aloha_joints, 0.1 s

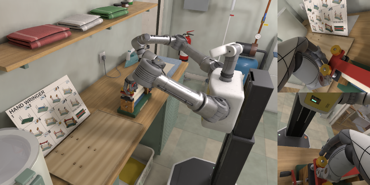R joints 93 56 -65 93 140 -96 -78, 556 -143 1057, 0 0 -100, -80 60 0, 30, tips 15 27 134, 25 74 136, 7 74 135, -11 43 71. L joints 116 49 -93 122 93 -101 144, 574 105 1057, 0 0 -100, -60 -80 0, 30, tips 15 -27 134, 25 -74 135, 7 -74 135, -11 -44 71. Torso joints 624. Base. Camera 164 1111 1747, 28 -79 -54, -93 -35 3
[2.026, 0.854, -1.616, 2.129, 1.618, -1.756, 2.512, 0.29, 0.015, -0.027, 0.134, 0.025, -0.074, 0.135, 0.007, -0.074, 0.135, -0.011, -0.044, 0.071, 1.615, 0.984, -1.129, 1.632, 2.451, -1.676, -1.364, 0.29, 0.015, 0.027, 0.134, 0.025, 0.074, 0.136, 0.007, 0.074, 0.135, -0.011, 0.043, 0.071, 0.624, 0.000, 0.000, 0.000]

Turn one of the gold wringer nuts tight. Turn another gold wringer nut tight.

[2.025, 0.854, -1.616, 2.130, 1.615, -1.755, 2.507, 0.23, 0.015, -0.032, 0.134, 0.025, -0.069, 0.135, 0.007, -0.069, 0.135, -0.011, -0.044, 0.071, 1.617, 0.982, -1.131, 1.630, 2.450, -1.677, -1.357, 0.22, 0.015, 0.032, 0.134, 0.025, 0.068, 0.135, 0.007, 0.068, 0.135, -0.011, 0.043, 0.071, 0.624, 0.000, 0.000, 0.000]
